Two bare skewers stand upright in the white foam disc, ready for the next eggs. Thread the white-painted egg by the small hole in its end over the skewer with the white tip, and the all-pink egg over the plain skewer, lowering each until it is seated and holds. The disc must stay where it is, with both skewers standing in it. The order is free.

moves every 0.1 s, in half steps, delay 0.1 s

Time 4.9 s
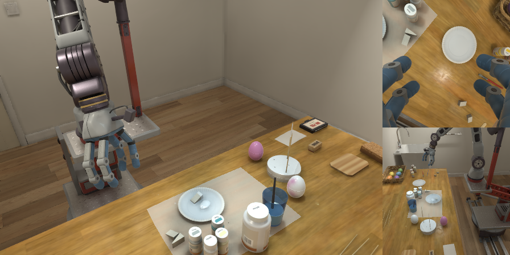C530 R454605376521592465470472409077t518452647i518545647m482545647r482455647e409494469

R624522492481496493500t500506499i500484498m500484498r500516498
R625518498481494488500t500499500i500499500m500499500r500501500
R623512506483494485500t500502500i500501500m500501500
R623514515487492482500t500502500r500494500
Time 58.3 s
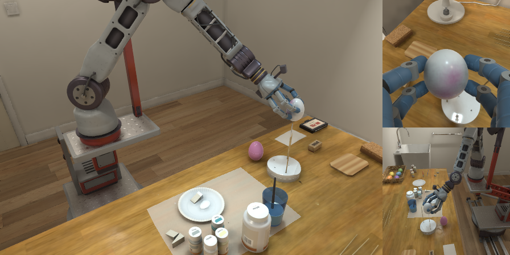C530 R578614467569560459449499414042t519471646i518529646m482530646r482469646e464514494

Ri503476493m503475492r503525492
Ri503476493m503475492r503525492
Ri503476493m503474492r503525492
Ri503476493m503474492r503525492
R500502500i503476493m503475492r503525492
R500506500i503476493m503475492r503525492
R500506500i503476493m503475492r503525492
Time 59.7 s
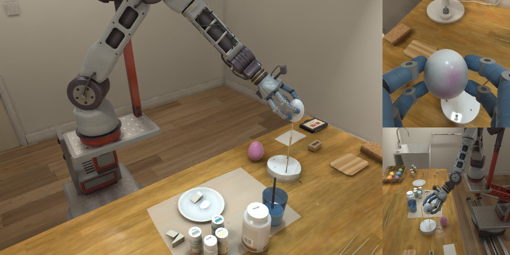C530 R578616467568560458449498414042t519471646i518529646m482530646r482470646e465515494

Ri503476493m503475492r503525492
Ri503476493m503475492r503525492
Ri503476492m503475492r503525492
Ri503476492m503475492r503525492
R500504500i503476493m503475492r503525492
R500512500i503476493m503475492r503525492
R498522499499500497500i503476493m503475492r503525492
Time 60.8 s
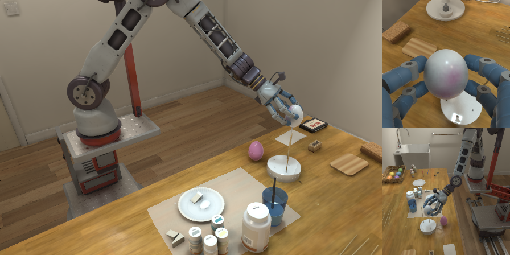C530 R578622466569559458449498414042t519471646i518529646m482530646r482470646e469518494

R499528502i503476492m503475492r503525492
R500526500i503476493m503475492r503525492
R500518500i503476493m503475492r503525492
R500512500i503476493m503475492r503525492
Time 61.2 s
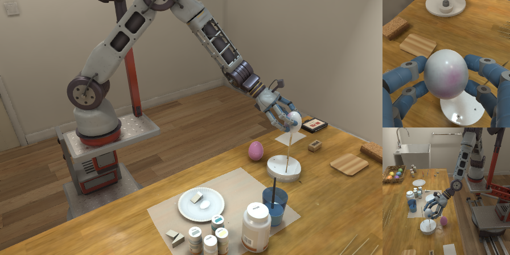C530 R578628467569558458449499414042t518471646i518529646m482530646r482470646e472521494

Ri503476492m503475492r503525492
Ri503476492m503475492r503525492
Ri503476492m503475492r503525492
Ri503476492m503475492r503525492
R498506499t500508498i502488497m502487497r502513497
R498504499t500501500i500500501m500499500r500501500
R498502499t500499500i500501500m500501500r500499500
hold
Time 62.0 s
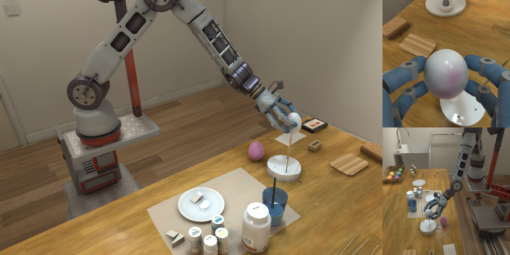C530 R578628467570558458449499414046t519469646i518531647m482532647r482468646e472521494

Rt500499500m500501500r500499500
Rt500499500i500500499
Rt500495500i500504500m500504500r500496500
Rt500492500i500509500m500507500r500492500
Rm500506500
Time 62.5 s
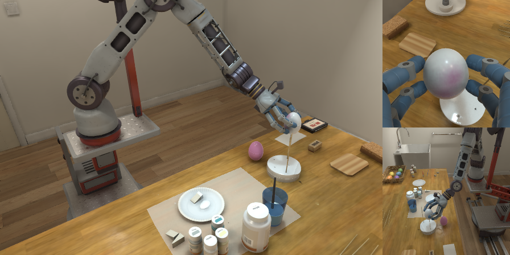C530 R578628467569559458449499414055t519464646i518535646m482535647r482464646e472521494

Rt500497500i500505500r500496500
Ri500501500r500500501
hold
R495486504
R483464511
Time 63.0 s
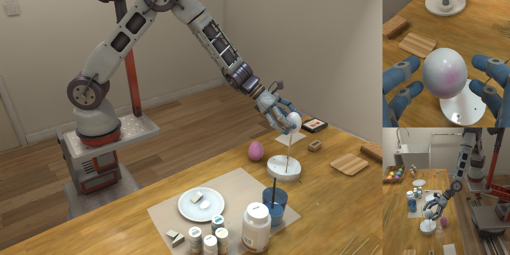C530 R578628467569559458449499414062t519461646i518539646m482539646r482461647e471520494

R463456519500496500500
R441470523501486498500
R424498526501480498500
R416530524499478497500
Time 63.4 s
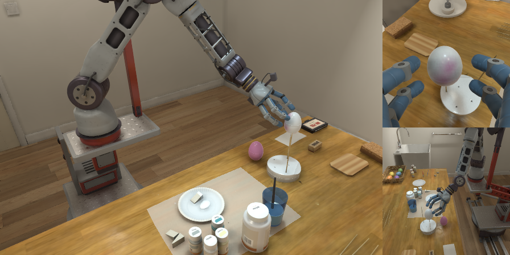C530 R568621471573558463455499411062t519461646i518539646m482539646r482461647e461511494

R416554522499476497500
R417566520501476498500
R422570520500478500500t500497500i500503500m500504500r500496499
R427572519501478498500t500496500i500504500
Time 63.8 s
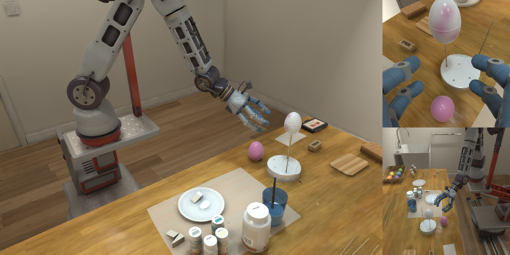C530 R550633476579557476471500404062t519461646i518539646m482539646r482461647e461512492

R440566516501478498500
R459558510501480498500r500498500
R479540505499486497500
R492520503
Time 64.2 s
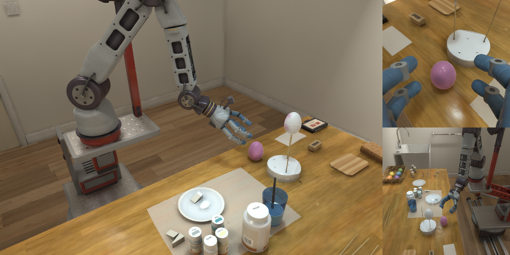C530 R539646480582556488485500401069t519457646i518543646m482542646r482457646e470519489

R497504501500498500500
hold
hold
R511514501t500504500i500496500m500497500r500504500
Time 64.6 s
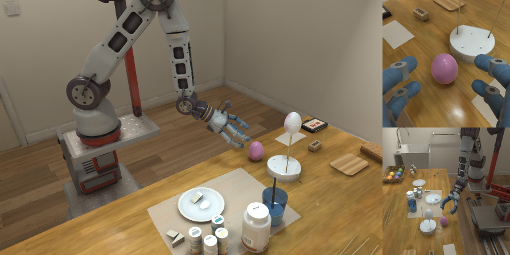C530 R538647480583555489487500401070t519457646i518543646m482542646r482457646e470519488

R521532502499500502500i500495500m500495500r500505500
R531546501t500509500i500486499m500486499r500514499
R534550500t500501500i500499500m500499500r500502500
R535552498
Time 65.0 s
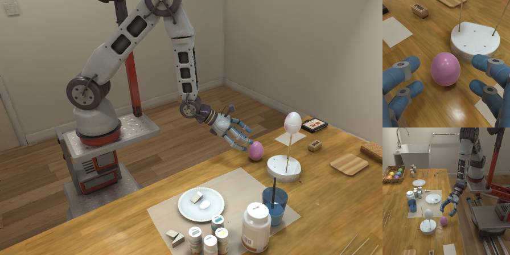C530 R543654480582556489487500401055t519463646i518535646m482534646r482465646e478527488

R533546497t500501500i500499500m500499500r500501500
R527538496t500505500i500495500m500495500r500505500
R519526499i500495500m500495500r500505500
R510514498t500505500i500495500m500495500r500505500
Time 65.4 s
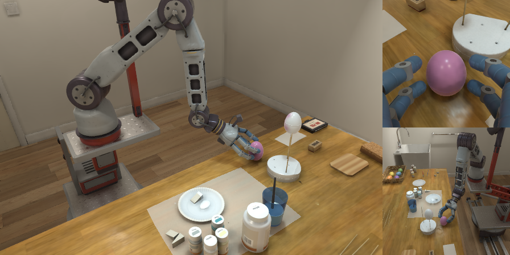C530 R550664479582556489487500401052t519465646i518534646m482534646r482466646e484536488

Rt500505500i500495500m500495500r500504500
Rt500505500i500495500r500505500
Rt500503499m500496499
Rt500509498i500486497m500486497r500514497
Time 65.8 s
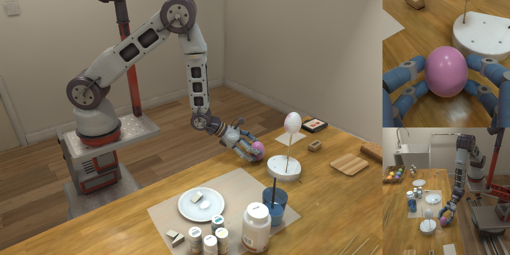C530 R551665479582556489487500401046t519469647i518531647m482531647r482469647e485536488

Rt500515496i500476493m500477493r500523493
Rt500517495i500474492m500475492r500526492
Rr500525492
Ri500476492
hold
R500498500
R500478500
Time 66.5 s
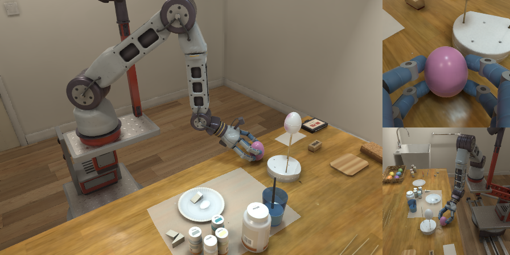C530 R551665479582556489487500401043t519470646i518529646m482529646r482470646e485536488

R498454499500498500500
R490426497500494500500
R484410492500490500500
R480400483500488500500
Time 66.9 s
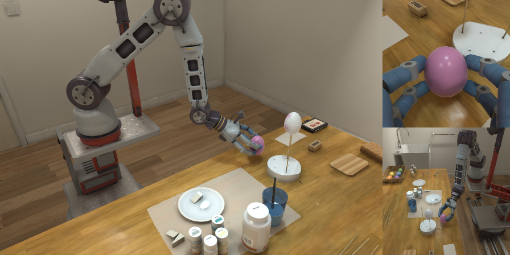C530 R549653479583556492490500401043t519470646i518529646m482529646r482470646e474523486

R482400475500486500500
R492400469501482498500
R506404463501482498500
R524410458501482498500
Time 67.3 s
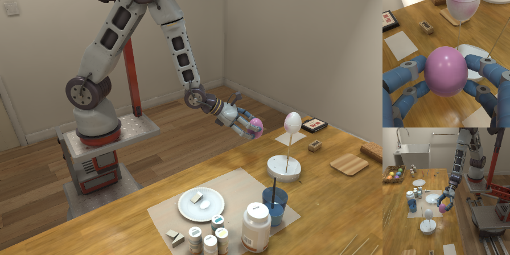C530 R547632473583555501501500400043t519470646i518529646m482529646r482470646e455509480

R541414456501482498500
R556424453500482500500
R565432453498484499500
R576446454499484497500
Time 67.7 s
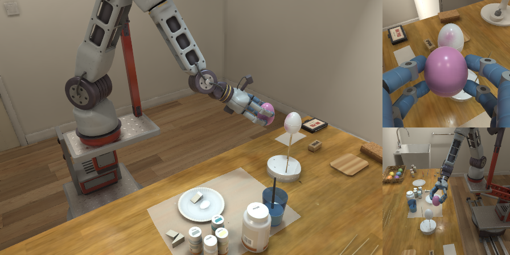C530 R556614464583555512514500401043t519470646i518529646m482529646r482470646e449506476

R584456456501484498500
R588472456501486498500
R586486461501486498500
R567510472500488500500
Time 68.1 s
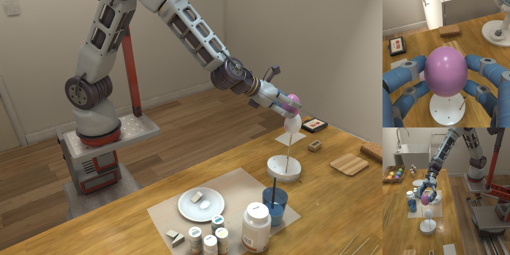C530 R574606454582554521525500403043t519470646i518529646m482529646r482470646e457513469

R542524484500492500500
R519520494499496497500
hold
R499500502
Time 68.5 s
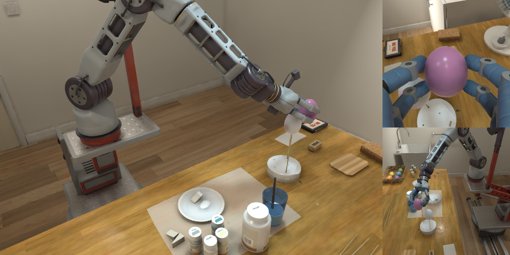C530 R582609451581554525530499405043t519470646i518529646m482529646r482470646e463518466

hold
hold
hold
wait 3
R487500495
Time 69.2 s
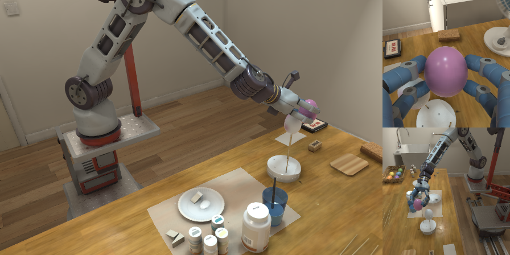C530 R582609451581553525530499405043t519470646i518529646m482529646r482470646e463518466

R472500488
R464502483
R462508482501500503500
R464512483
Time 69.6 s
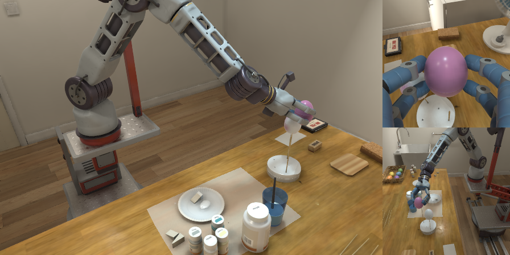C530 R576610449581553525530499405043t519470646i518529646m482529646r482470646e459515465

R469514486
R478518491
R488516496
R495512497
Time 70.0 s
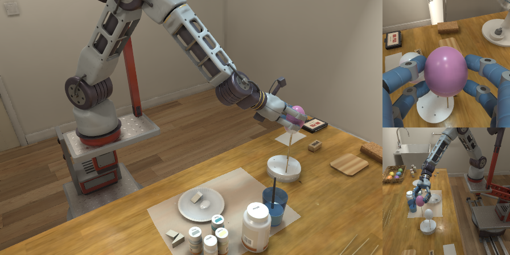C530 R570613446580554525530500405043t519470646i518529646m482529646r482470646e458515463

R498504499
hold
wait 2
R500502500498500499500
hold
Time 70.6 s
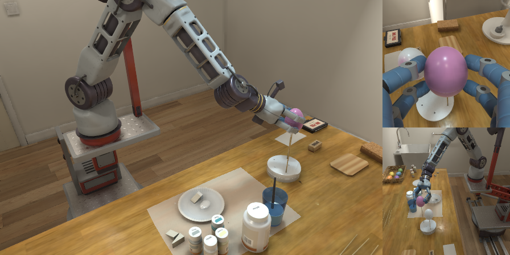C530 R570614446580554525530500405043t519470646i518529646m482529646r482470646e458515463

hold
hold
hold
R500500500498500499500
hold
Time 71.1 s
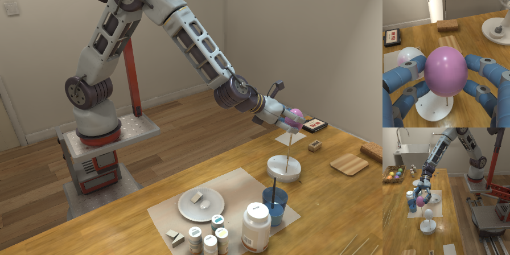C530 R570614446581554525530499405043t519470646i518529646m482529646r482470646e458515463

hold
hold
R500506500
R500512500
R500510500
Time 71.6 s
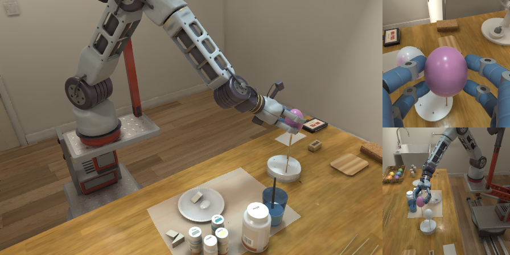C530 R570615446581554524530498405043t519470646i518529646m482529646r482470646e459516463

hold
hold
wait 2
R500498500
R500494500
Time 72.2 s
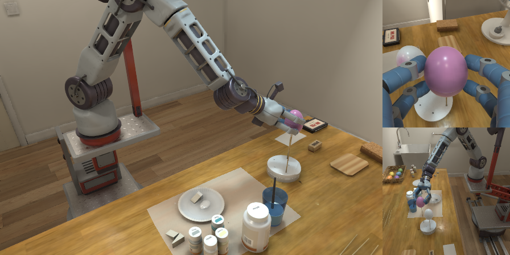C530 R570615446581554524530498405043t519470646i518529646m482529646r482470646e459516463

hold
R500498500501500498500i501476492m501476493r501525492
Ri501476492m501476493r501525492
Ri501475492m501476493r501525492
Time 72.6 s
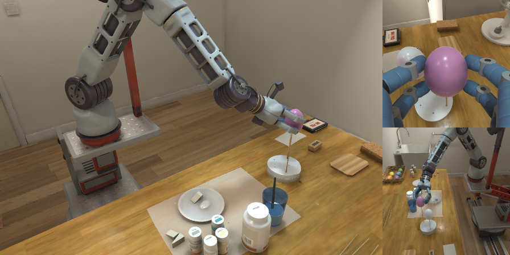C530 R570615446581553525530499405043t519470646i518529646m482529646r482470646e459516463

Ri501476492m501476493r501525492
Ri501476492m501476493r501525492
Ri501476492m501476493r501525492
R500502500i501476492m501476493r501525492
R500502500502500501500i501476492m501476493r501525492
Ri501476492m501476493r501525492
Ri501476492m501476493r501525492
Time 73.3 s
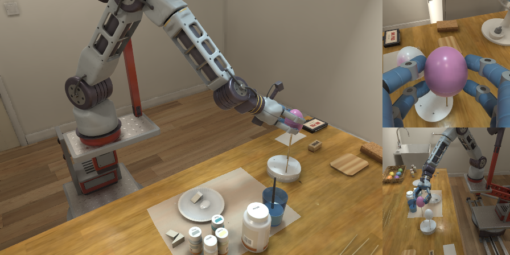C530 R570615446581553525530499405043t519470646i518529646m482529646r482470646e459516462

Ri501476492m501476493r501525492
Ri501476492m501476493r501525492
Ri501476492m501476493r501525492
R500504500i501476492m501476493r501525492
R500506500i501476492m501476493r501525492
Ri502475492m502476493r501525492
Ri502475492m502476493r502525492
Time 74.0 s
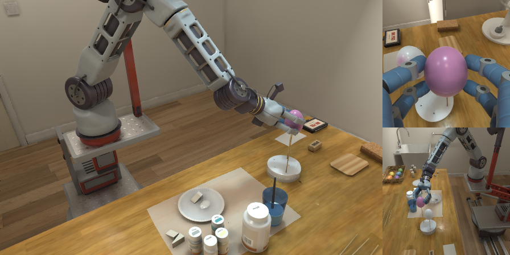C530 R570615446581553525530499405043t519470646i518529646m482529646r482470646e459516462

Ri502476492m502476493r502525492
Ri502476492m502476493r502525492
Ri502476492m502476493r502525492
R500498500t499515496i502475492m502476493r502525492
R500494500i502475492m502476493r502525492
Ri502476492m502476493r502525492
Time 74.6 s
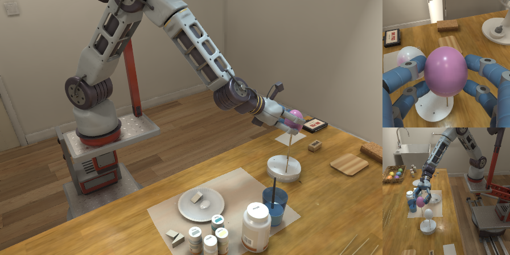C530 R570615446581553525530499405043t519470646i518529646m482529646r482470646e459516462

R502498501499500502500i502476492m502476493r502525492
Ri502476492m502476493r502525492
Ri502476492m502476493r502525492
Ri502476492m502476493r502525492
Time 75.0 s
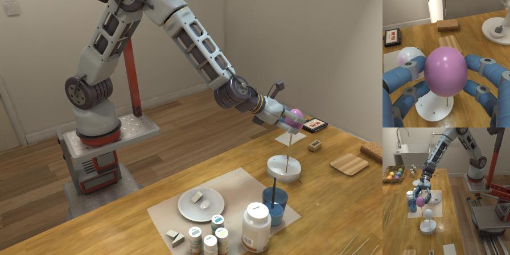C530 R570615446580554525530499405043t519470646i518529646m482529646r482470646e459516463

Ri502476492m502476493r502525492
Ri502476492m502476493r502525492
R500498500i502476492m502476493r502525492
R500494500i502476492m502476493r502525492
Ri502476492m502476493r502525492
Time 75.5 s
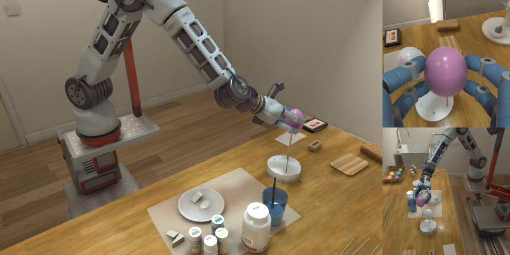C530 R570614446580554525530499405043t519470646i518529646m482529646r482470646e458515463

R500498500499500502500i502476492m502476493r502525492
Ri502476492m502476493r502525492
R500502500499500502500i502476492m502476493r502525492
R500502500499500502500i502476492m502476493r502525492
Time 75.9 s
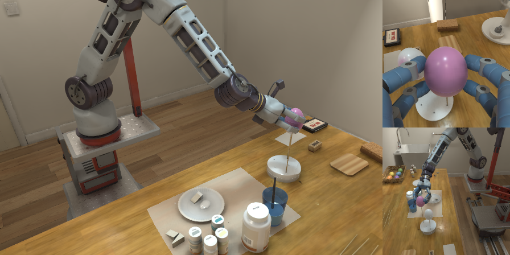C530 R570614446580555525530499405043t519470646i518529646m482529646r482470646e458515463

Ri502476492m502476493r502525492
Ri502476492m502476492r502525491
Ri502476492m502476492r502525491
R500502500i502476492m502476493r502525492
R500506500i502475492m502476492r502525492
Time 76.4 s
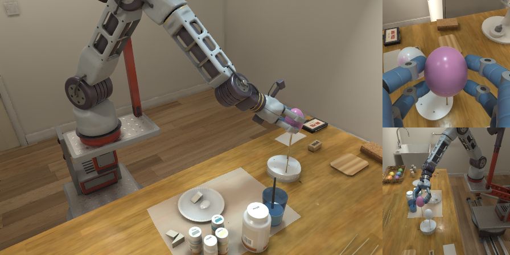C530 R570614446580555524530499405043t519470646i518529646m482529646r482471646e458515463

R500510500i502475492m502476492r502525492
R500508500i502475492m502476492r502525492
Ri502476492m502476492r502525492
Ri502476492m502476492r502525492
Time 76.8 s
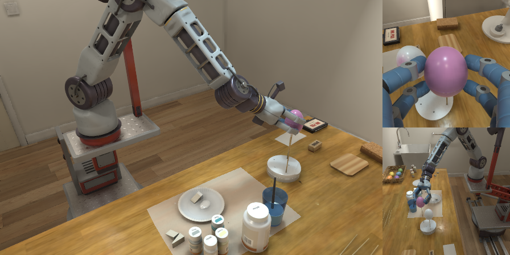C530 R570615446580555524530499405043t519470646i518529646m482529646r482471646e459516463

Ri502475492m502476492r502525492
Ri502475492m502476492r502525492
Ri502475492m502476492r502525492
R500498500i502475492m502476492r502525492
R500492500i502475492m502476492r502525492
R500492500499500502500i502476492m502476492r502525492
R500498500501500503500i502476492m502476492r502525492
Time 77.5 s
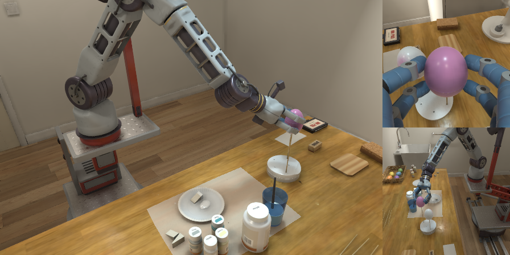C530 R570614446579556524530499405043t519470646i518529646m482529646r482471646e458515463

Ri502475492m502476492r502525492
Ri502475492m502476492r502525492
Ri502475492m502476492r502525492
Ri502475492m502476492r502525492
Ri502475492m502476492r502525492
R500504500i502475492m502476492r502525492
R500506500i502475492m502476492r502525492
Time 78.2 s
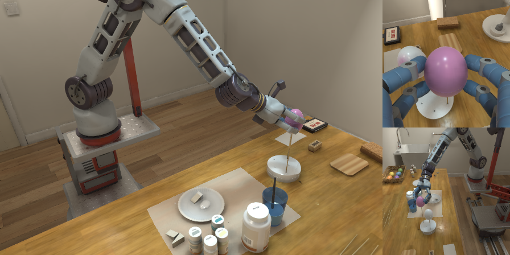C530 R570615446579556525530500405043t519470646i518529646m482529646r482471646e458515463

R500506500i502475492m502476492r502525492
Ri502475492m502476492r502525492
Ri502475492m502476492r502525492
Ri502475492m502476492r502525492
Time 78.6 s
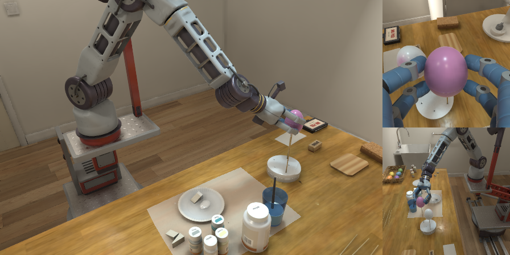C530 R570615446579556525530500405043t519470646i518529646m482529646r482471646e459516463

Ri502475492m502476492r502525492
R500496500i502475492m502476492r502525492
R500492500i502475492m502476492r502525492
Ri502475492m502476492r502525492
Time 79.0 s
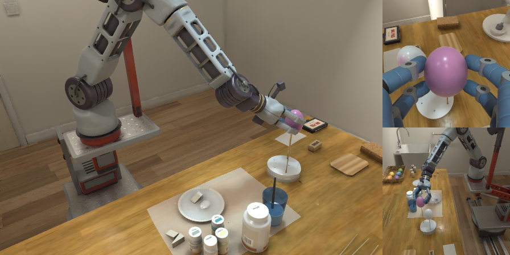C530 R570615446579556525530500405043t519470646i518529646m482529646r482471646e458515463

R502498501501500498500i502475492m502476492r502525492
Ri502475492m502476492r502525492
R500502500i502475492m502476492r502525492
Ri502475492m502476492r502525492
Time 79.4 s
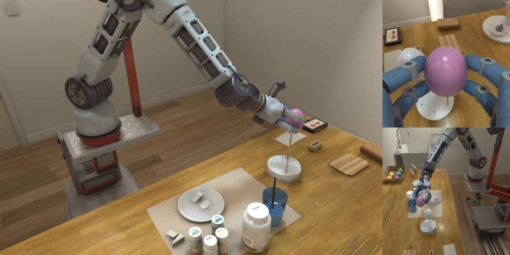C530 R570614446579555525530500405043t519470646i518529646m482529646r482471646e458515463

Ri502475492m502476492r502525492
Ri502475492m502476492r502525492
Ri502475492m502476492r502525492
R498502499499500497500i502475492m502476492r502525492
Ri502475492m502476492r502525492
Ri502475492m502476492r501525492
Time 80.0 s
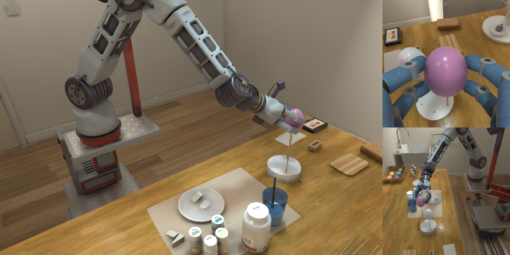C530 R570615446580555525530499405043t519470646i518529646m482529646r482471646e459515463

Ri501475492m502476492r501525492
Ri501475491m502476492r501525491
Ri501475491m502476492r501525491
R500502500i501475492m501476492r501525492
R500504500i501476492m501476492r501525492
R500504500i501476492m501476492r501525492
Ri501476492m501476492r501525492
